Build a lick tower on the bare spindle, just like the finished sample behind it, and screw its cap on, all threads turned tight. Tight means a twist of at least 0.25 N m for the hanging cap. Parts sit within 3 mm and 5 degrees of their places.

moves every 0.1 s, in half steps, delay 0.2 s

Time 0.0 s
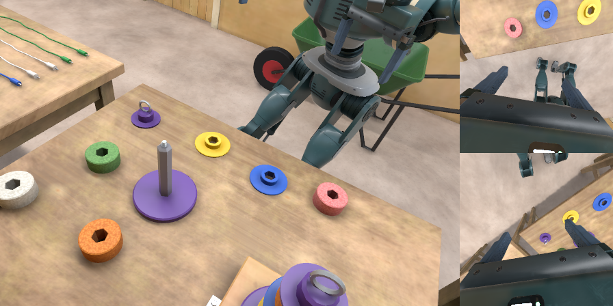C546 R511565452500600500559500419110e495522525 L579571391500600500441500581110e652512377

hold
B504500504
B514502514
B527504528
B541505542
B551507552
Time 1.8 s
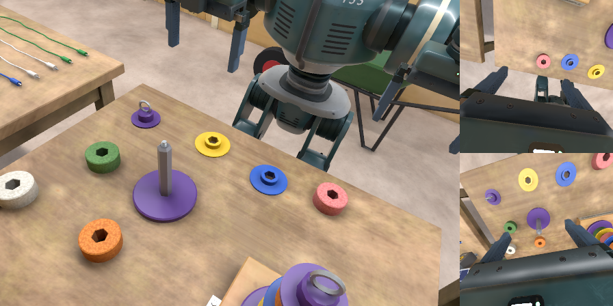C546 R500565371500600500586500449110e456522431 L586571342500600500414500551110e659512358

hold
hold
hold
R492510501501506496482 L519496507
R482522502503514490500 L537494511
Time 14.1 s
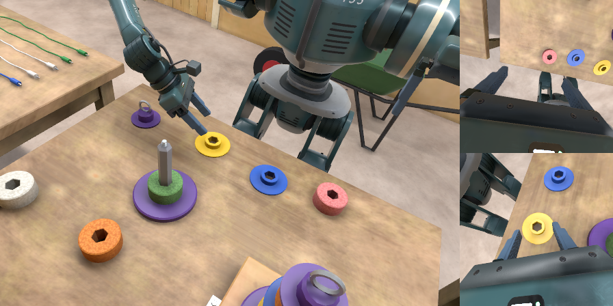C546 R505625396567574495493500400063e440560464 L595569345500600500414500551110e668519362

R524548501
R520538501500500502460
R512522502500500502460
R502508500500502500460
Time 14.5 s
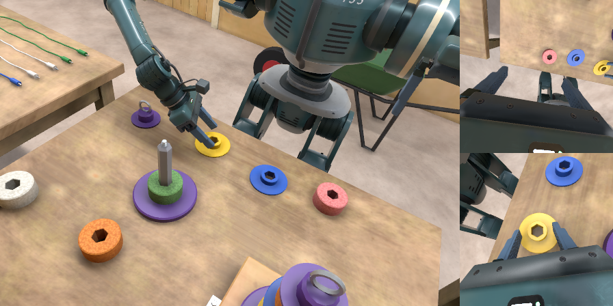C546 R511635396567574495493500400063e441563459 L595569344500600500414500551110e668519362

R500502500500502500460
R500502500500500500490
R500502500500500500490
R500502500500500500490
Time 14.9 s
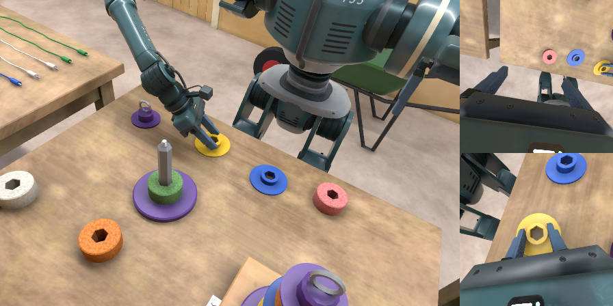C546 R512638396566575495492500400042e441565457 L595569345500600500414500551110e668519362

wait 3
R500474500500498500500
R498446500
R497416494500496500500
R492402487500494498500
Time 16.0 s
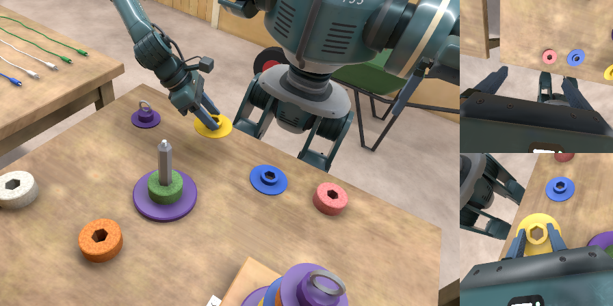C546 R509614392567574498497500400042e440555458 L595569345500600500414500551110e668519362

R458430424500494498500
R454434419500494498500
R452440419500494500500
R453446417500494500500e524478429
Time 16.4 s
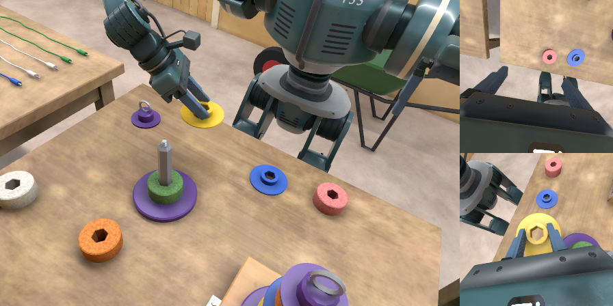C546 R501598378568574502503500400042e442550446 L595569344500600500414500551110e668519362

R453470415498494500500e529488423
R455496417498494502500e533500420
R463514434500496500500e531510434
R474520454
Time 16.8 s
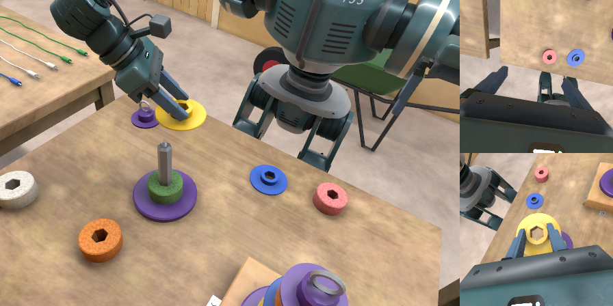C546 R492588362568573505507500400042e447547434 L595569345500600499414500551110e668518362

R485516476500500502500
R493508491
hold
hold
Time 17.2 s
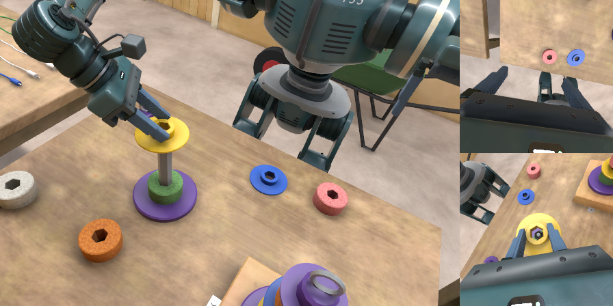C546 R486591351568573507510500400042e452549423 L595570344500600500414500551110e668519362

hold
hold
R504514503
R507528505
R507532505
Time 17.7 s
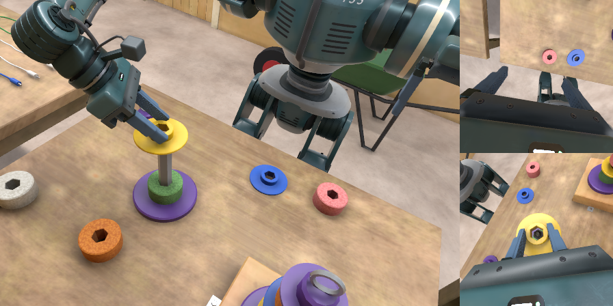C546 R486592351567574506510500400042e452549423 L595569344500600500414500551110e668519362

R502526502
R500524500
R500524500
R502530500
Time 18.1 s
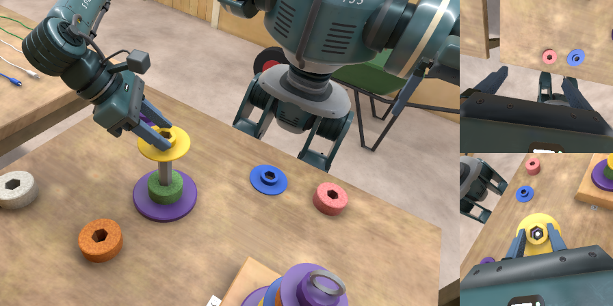C546 R487597352567574506509500400042e451552424 L595569344500600500414500551110e668519362

R500542500
R500554500
R500564500
R500568500e505524491
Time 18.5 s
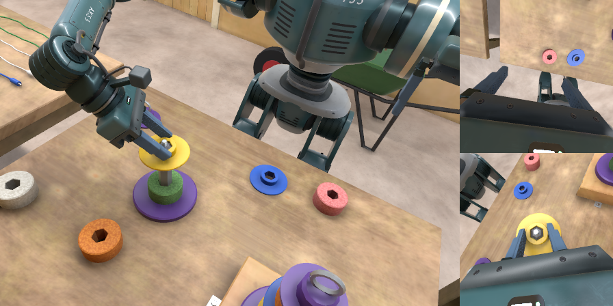C546 R487604352567574506509500400042e451555423 L595569344500600500414500551110e668519362

R500566500e505526491
R500556500e505526493 Le500502500
R500548500
R500528500
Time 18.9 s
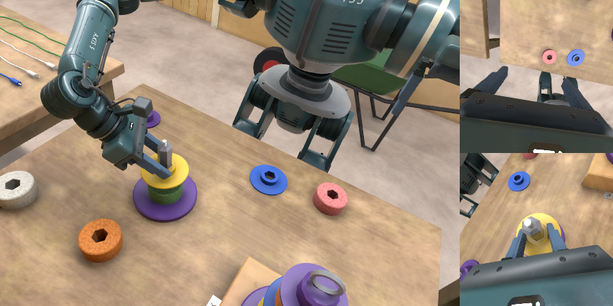C546 R487618352567574506509500400042e452561422 L595570344500600500414500551110e668519362

R500520502
hold
hold
R500504500500500500517
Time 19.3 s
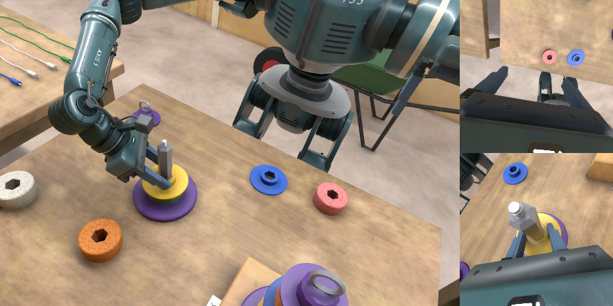C546 R488625352567574506509500400042e453565421 L595569345500600500414500551110e668519362

R500502500
R500500500
R500490500
R500470500
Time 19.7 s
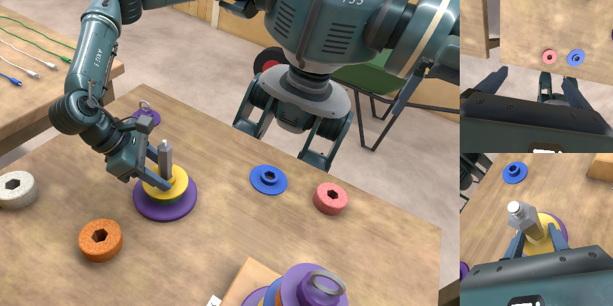C546 R488625352567574506509500400052e453565421 L595570345500600500414500551110e668519362

R498448500
R500424500
R500406500
R502396500e495448507
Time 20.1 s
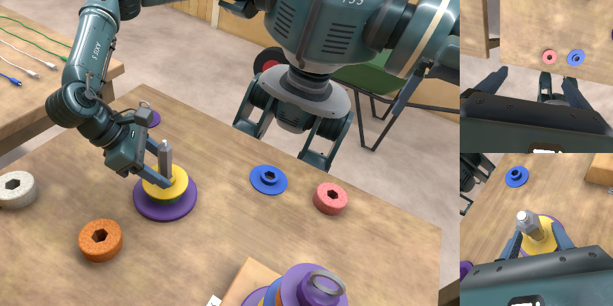C546 R487620352567574506509500400059e452562422 L595569344500600500414500551110e668519362

R508398501500500500533e499448506 Le500500500
R540430501500502500500e499464504
R574470502502506500500e499484506
R594502503500508498500e500492502
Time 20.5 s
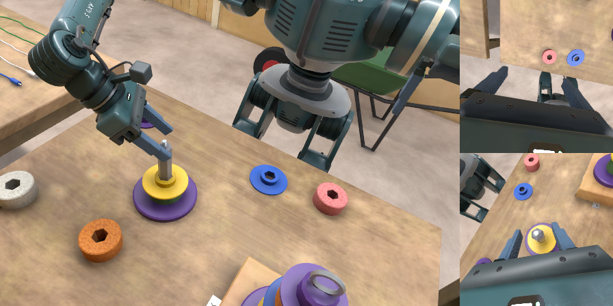C546 R488599352567574506509499400065e451552424 L595569344500600499414500551110e668518361

R598526503500508498500
R600538504500508500500
R602540504500508500500
R602538504500508500500
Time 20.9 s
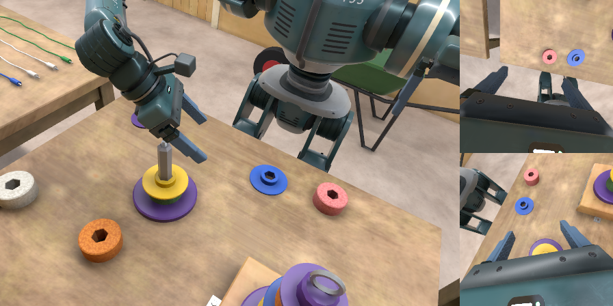C546 R506597353567574503504500400092e451550424 L595570345500600500414500551110e668519362

R600538504500510500500
R600538504498510500500e525502465
R600536504498508498500e532496460
R600536504500508500500e538498455
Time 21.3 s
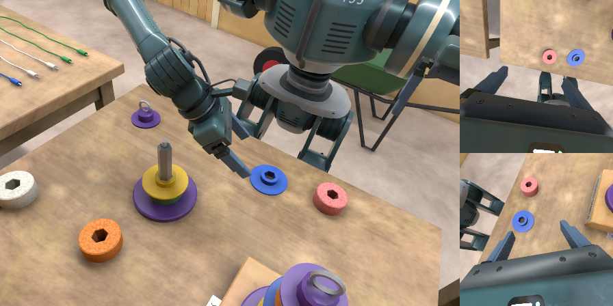C546 R530607353567574498497500400092e456552417 L595569344500600500414500551110e668518362

R600538504500508500500e543502453
R600536504500508500500
R598536503500508500500
R594534503500508500500
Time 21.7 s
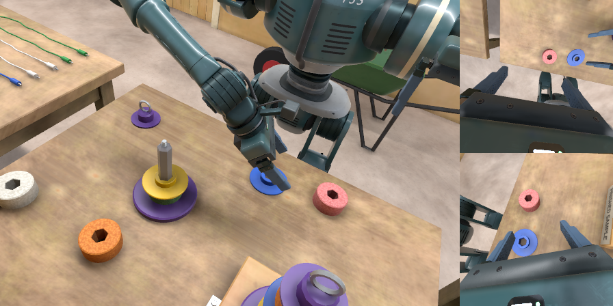C546 R549614354567574495492500400092e462552409 L595570344500600500414500551110e668519362

R588532504500508500500
R568526501498508500500
R546518500
R524508499
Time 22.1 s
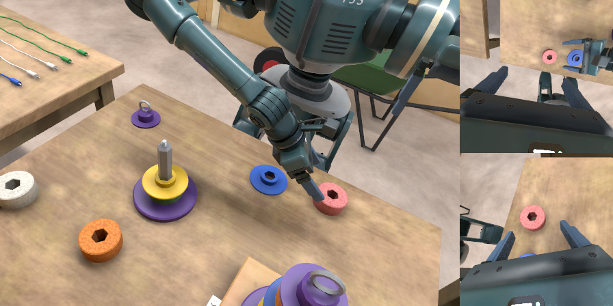C546 R570621355566574491486501401092e476551398 L595569344500600500414500551110e668519362

R510504499
hold
hold
hold
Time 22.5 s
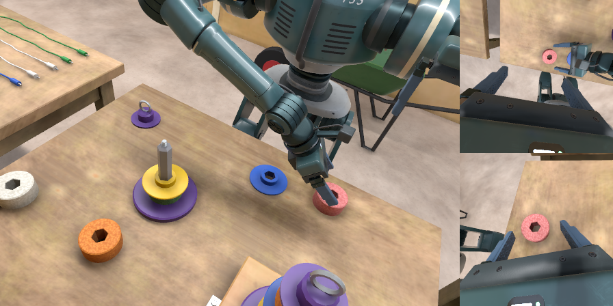C546 R577624355566574489484500401092e482550395 L595569344500600500414500551110e668519362

R508518503
R518538502
R526550504502502500500
R526554502
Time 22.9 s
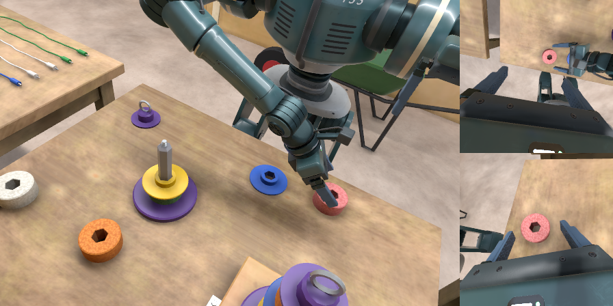C546 R578627355566574489484500401092e482551395 L595569345500600500414500551110e668519362

R522548503
R518540502500500500460
R510522499500500500460
R504510501500500500460
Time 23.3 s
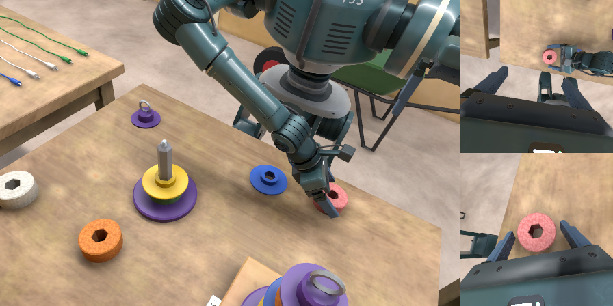C546 R583637355566574489483501401092e488557391 L595569344500600500414500551110e668519362

R498502500500500500460
R500502502500500500460
R500502500500500500490
R500502500500500500490
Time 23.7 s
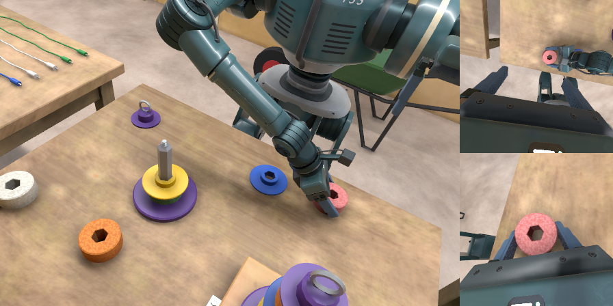C546 R584639355566574489483500401074e490560391 L595569344500600500414500551110e668519362

R500502500500500500490
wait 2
R498476500500502500500
R494448499500506500500e498442502
R474424496498508500500
R448418497498510500500
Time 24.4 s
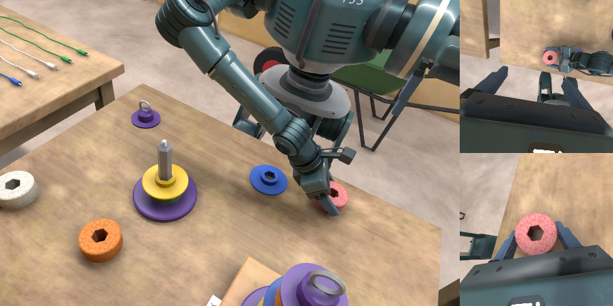C546 R583634355566574488482501402073e489554391 L595569344500600500414500551110e668519362

R424426494500510500500
R408440494500510500500
R402450495500510498500
R400452494500510498500
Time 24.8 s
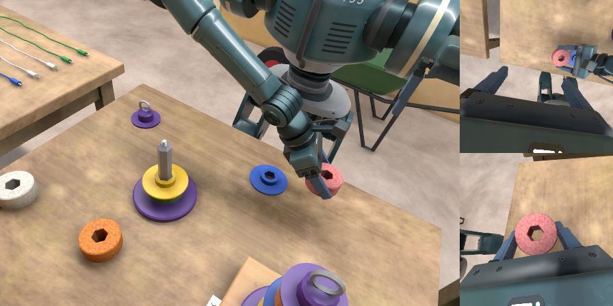C546 R568619354565574483474500403073e477542399 L595570344500600500414500551110e668519362

R400452494500508500500
R398450494500508500500
R398450494500510500500
R398452494500510500500
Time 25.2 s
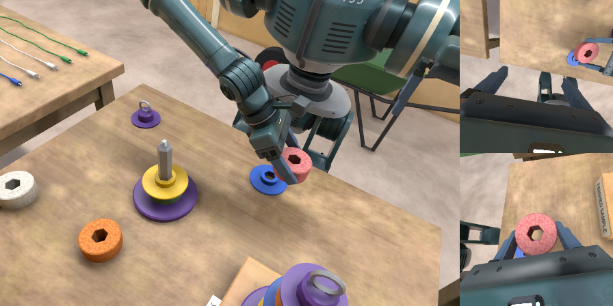C546 R547609353564574478468500405073e460541413 L595570344500600500414500551110e668519362

R400452494500510500500e459494565
R400452492500510500500e465492564
R400450492500510500500e470494560
R398452494500510500500e474498555
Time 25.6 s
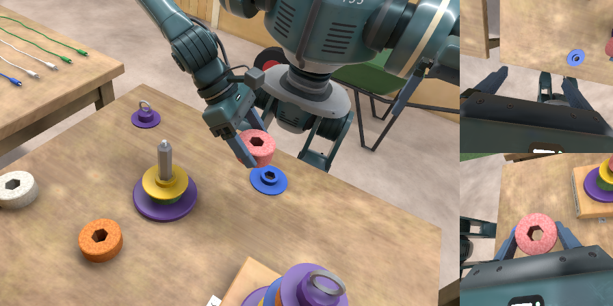C546 R525599352562574473461500408073e451540428 L595570344500600500414500551110e668519362

R398454494500510500500e479500550
R398462494500510500500e482504546
R400482494500510500500e485510536
R404504495500510500500e488514529
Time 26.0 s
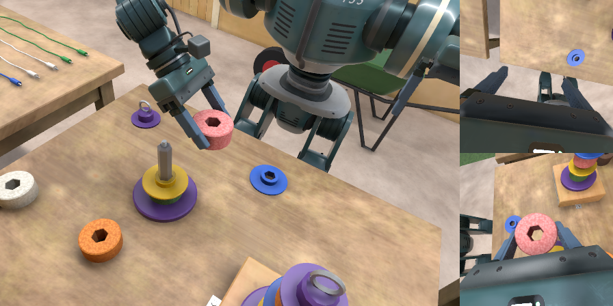C546 R506590351560574470455500411073e447540437 L595570344500600500414500551110e668519362

R426518496500508500500
R450518497500506500500
R474512498
hold
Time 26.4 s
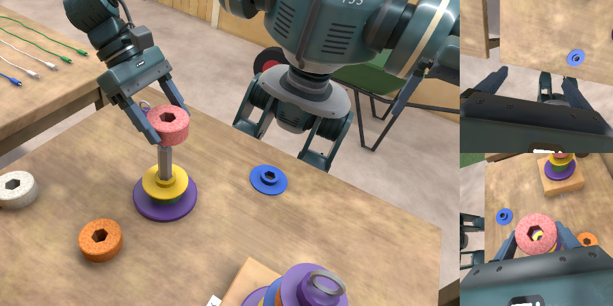C546 R487591351558574466449500414073e444543444 L595570344500600500414500551110e668519362

R498500500
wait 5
R502498502
hold
hold
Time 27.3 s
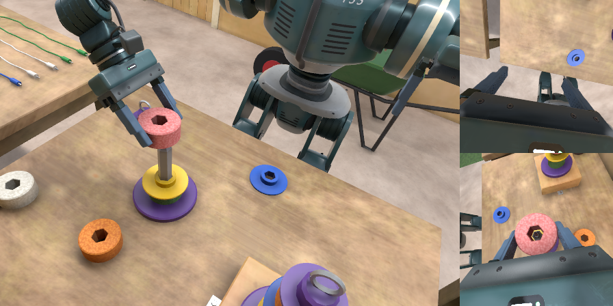C546 R486592350558574465449500414073e444544444 L595569344500600500414500551110e668519362

R500498500
hold
R502500500
R506512501
R512524502
R510528501
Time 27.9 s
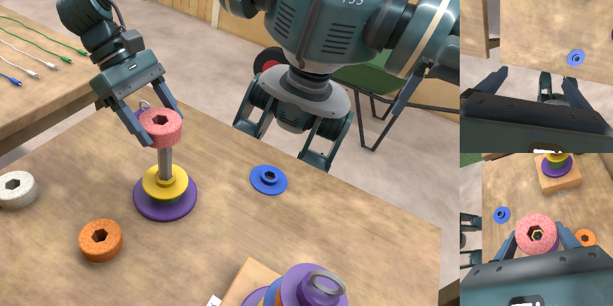C546 R486592351558574465449500414073e444544444 L595569344500600500414500551110e668519362

R504526501
R500522500
R498522500
R500532502
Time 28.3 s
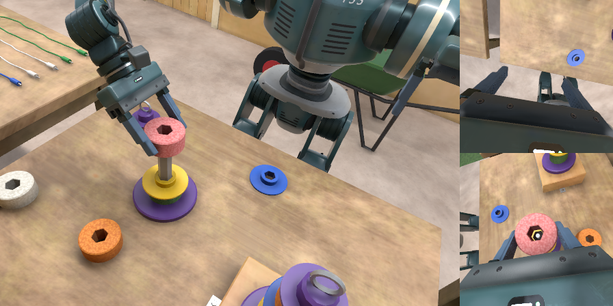C546 R488599351558574465449500414073e444547443 L595569344500600500414500551110e668519362

R500546502
R500560500e502520488
R500570500
R500566502502500500500
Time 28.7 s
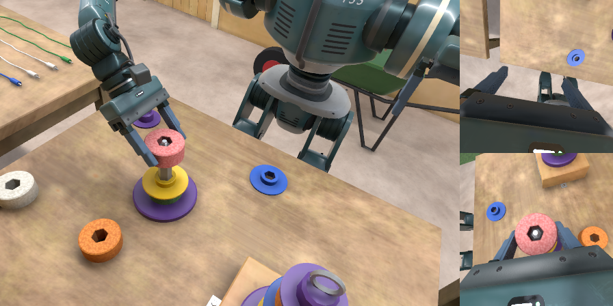C546 R488607351558574465449500414073e443549443 L595570344500600500414500551110e668519362

R500552502
R500534502
R500518500
hold
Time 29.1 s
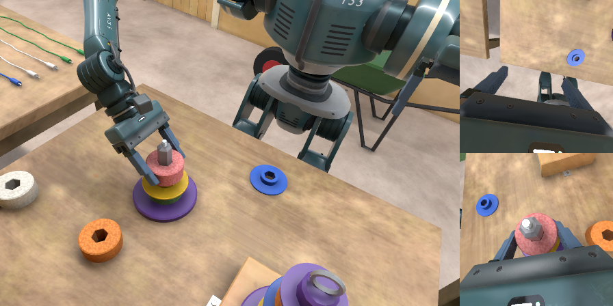C546 R488620351558574466449500414073e444556440 L595569344500600500414500551110e668519362

R500500502
hold
hold
R500500500500500500517
R500498500
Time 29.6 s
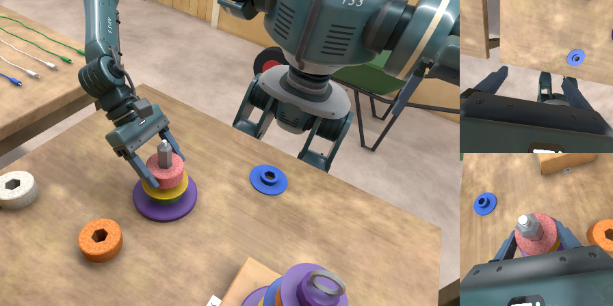C546 R488621351558574466449500414073e444556440 L595570344500600500414500551110e668519362

R500496500
R500492500
R500472500
R500446500
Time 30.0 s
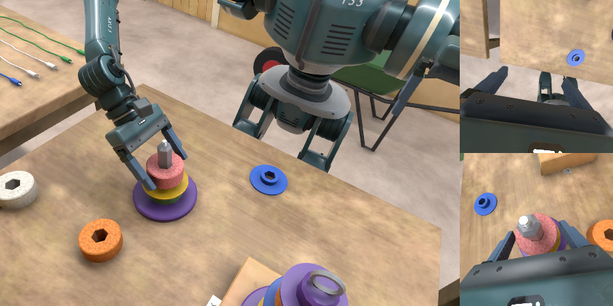C546 R488620351558574466449500414090e444556440 L595570344500600500414500551110e668519362

R500418500
R502402500500500500473e500452512
R514396504500498500500e503448510
R533406511
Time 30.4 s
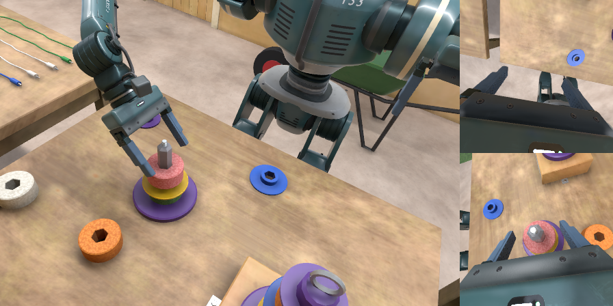C546 R488607351558574466449500414089e444551442 L595569344500600500414500551110e668519362

R564442523500496500500
R590480534500496500500
R602514538500494500500
R600534538500494498500e508488483
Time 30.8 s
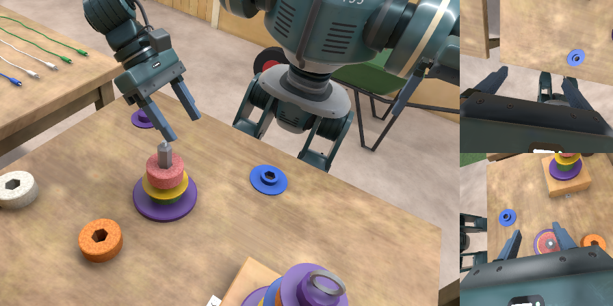C546 R498591354558574467450500413063e444542444 L595570345500600500414500551110e668519362

R592552535500494498500
R586562532500494500500
R583570531500494500500
R579574531500494500500
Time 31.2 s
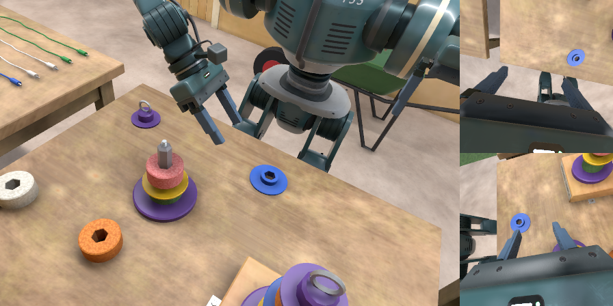C546 R518600362560574469454500411063e446539441 L595570344500600500414500551110e668519362

R573576528500496500500
R565574527500496500500
R550558521500496500500e541486439
R534540515e537482453
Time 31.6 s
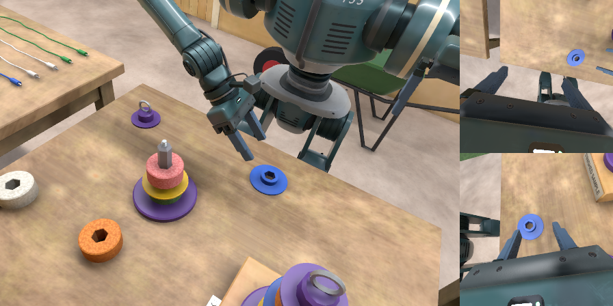C546 R535616368561574471457500410063e450539429 L595569344500600500414500551110e668519362

R519522507500498500500e524486471
R508508503
hold
R500500500
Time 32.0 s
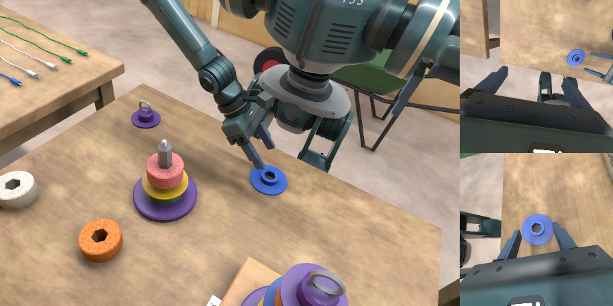C546 R541623371561574473459500409063e458536418 L595569344500600500414500551110e668519362

hold
hold
R506518499
R517538496
R523552495
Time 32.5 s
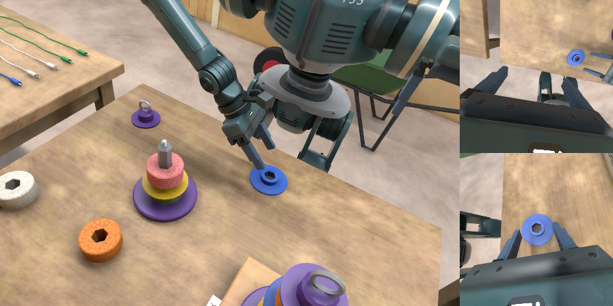C546 R541623371561574473459500409063e458536418 L595569344500600500414500551110e668519362

R521552495e586476431
R517548496e570492445
R513538496500502500460e543510464
R508524497500502500460e519514482
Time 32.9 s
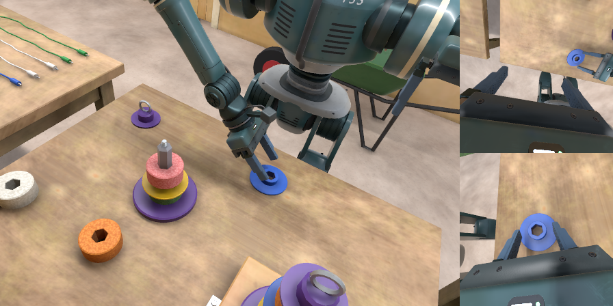C546 R545633370561574473459500409063e471533406 L595569344500600500414500551110e668519362

R502510500500500502460e505508495
R500502500500500500460e500502500
R500498500500500500460
R500500500500500500490
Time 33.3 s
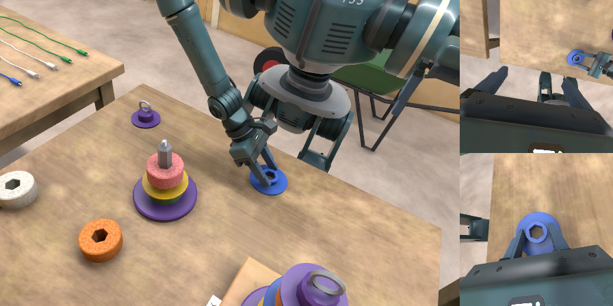C546 R547639369561574472459500409044e477535401 L595570344500600500414500551110e668519362

R502500500500500500490
R500500500500500500490
hold
hold
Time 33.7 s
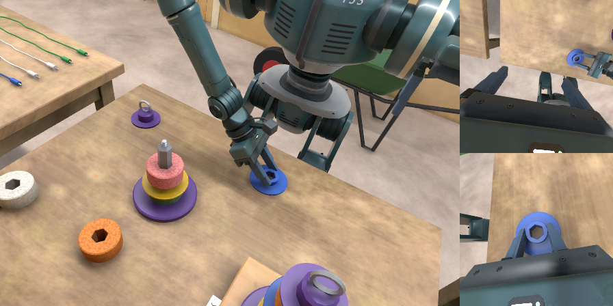C546 R547639369561574472458500409042e477534401 L595569344500600500414500551110e668519362

hold
R500474500500498500500
R498450500500494500500
R486432498500490500500e397534575
R469426492498490500500e389560590
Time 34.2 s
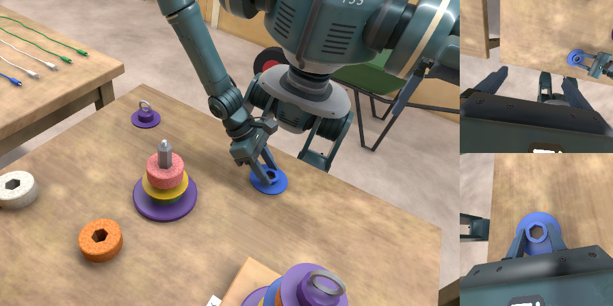C546 R547637369561574473459500409042e476534402 L595570344500600500414500551110e668519362

R449426487500490498500e402562594
R432430481500488498500
R422434479500486498500
R420436479500488500500
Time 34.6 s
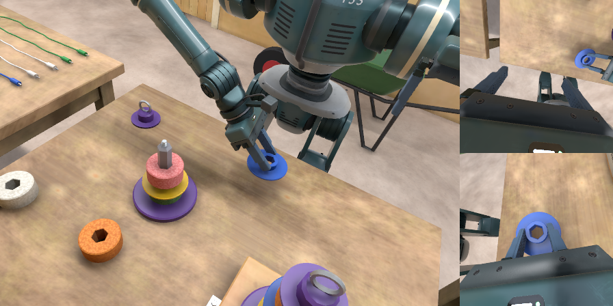C546 R539620367563574477466500406042e452545424 L595569344500600500414500551110e668519362

R420436477500488500500
R421436475500488500500
R421436475500488500500
R420434477500488500500
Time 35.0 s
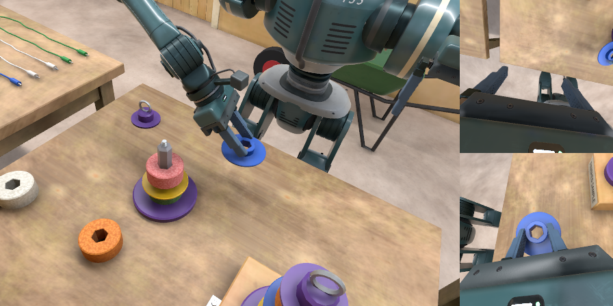C546 R524607363565574482474500403042e447547433 L595569345500600500414500551110e668519362

R418438477500488500500e502484500
R417444475500488500500
R415464474500486500500
R415492474502488500500
